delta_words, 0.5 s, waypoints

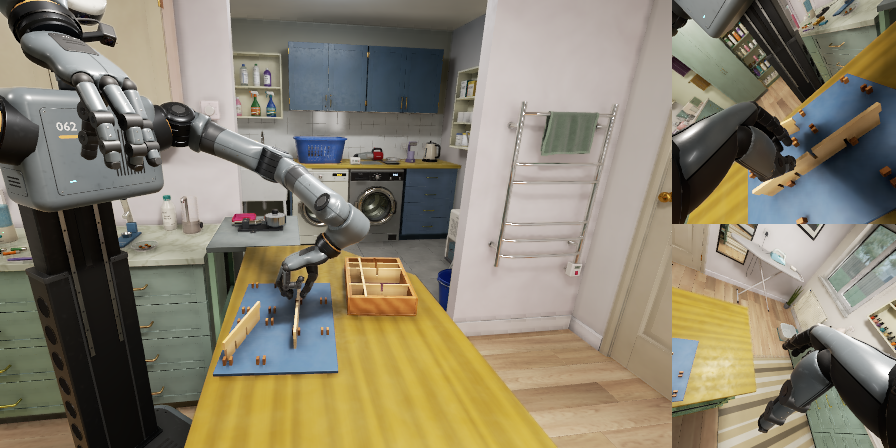R -272 45 422, 0 100 0, 87 0 -49, 96, tips 17 -13 122, 29 106 123, 6 107 125, -18 107 121. L -89 406 741, -11 99 0, 99 11 3, 15, tips 17 -31 123, 25 -62 125, 6 -62 124, -13 -40 67. Base. Camera 1363, 1 30 96, 100 -2 0

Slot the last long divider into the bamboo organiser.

R right 0t500500500 L right 1 down 40 away 1 tipaway 0 open 1t500501500i500499500m500500500r500500499 B500500500
